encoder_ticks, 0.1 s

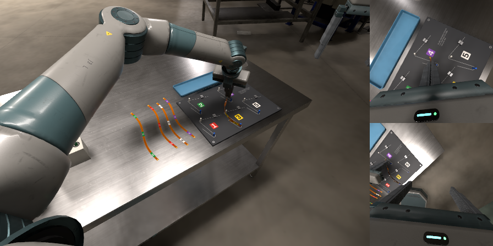R joints 107 23 -97 49 -78 100 -154, 777 -265 1142, 0 0 -100, 0 -100 0, 128. L joints 95 12 -114 72 -100 56 -119, 810 46 896, 40 -3 -91, -10 -100 0, 1. Torso joints 706. Camera 132 24 1428, 63 21 -75, 32 -95 0
3271,2311,939,2603,1164,3186,293,128,3128,2189,752,2862,909,2690,691,1,706

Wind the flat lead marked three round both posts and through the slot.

3271,2311,939,2603,1164,3186,293,128,3116,2195,772,2860,933,2647,529,3,706
